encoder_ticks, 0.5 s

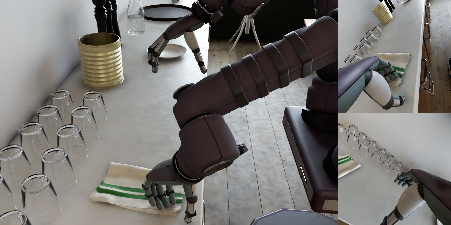R joints -48 18 -5 107 -50 50 68, 551 36 188, 0 0 -100, 100 0 0, 114, tips 15 -24 137, 21 109 141, 4 109 141, -13 110 136, -28 111 118. L joints 16 14 -3 100 17 49 -81, 521 379 18, -5 5 -100, -66 74 7, 46, tips 15 -12 139, 21 -72 141, 4 -73 140, -13 -73 136, -28 -76 121. Torso joints 450. Camera 485 874 554, 10 -85 -52, -99 -11 0
1507,2250,1989,3263,1474,2614,2821,114,15,-24,137,21,109,141,4,109,141,-13,110,136,-28,111,118,2229,2207,2010,3183,2245,2604,1132,46,15,-12,139,21,-72,141,4,-73,140,-13,-73,136,-28,-76,121,450

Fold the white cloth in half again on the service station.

1507,2250,1989,3263,1474,2614,2821,114,15,-24,137,21,109,141,4,109,141,-13,110,136,-28,111,118,2146,2173,2004,3177,2165,2574,1355,46,15,-11,139,21,-72,141,4,-73,140,-13,-73,136,-28,-76,121,449
